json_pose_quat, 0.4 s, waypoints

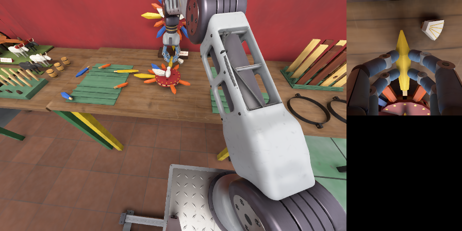R 1011 278 898, 1 1 -100, -1 -100 -1, 14, tips 18 -15 146, 18 14 146, -18 13 146, -18 -16 146. Base. Camera 306 197 1299, 56 6 -83, 10 -100 0
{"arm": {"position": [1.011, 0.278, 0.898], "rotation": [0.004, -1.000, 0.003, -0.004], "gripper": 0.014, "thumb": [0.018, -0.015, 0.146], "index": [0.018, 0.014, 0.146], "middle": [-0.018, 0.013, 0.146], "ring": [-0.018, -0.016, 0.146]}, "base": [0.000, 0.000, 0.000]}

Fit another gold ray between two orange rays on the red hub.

{"arm": {"position": [1.000, 0.278, 0.899], "rotation": [0.005, -1.000, 0.006, -0.004], "gripper": 0.000, "thumb": [0.018, 0.015, 0.128], "index": [0.018, -0.027, 0.117], "middle": [-0.018, -0.028, 0.116], "ring": [-0.018, 0.027, 0.117]}}
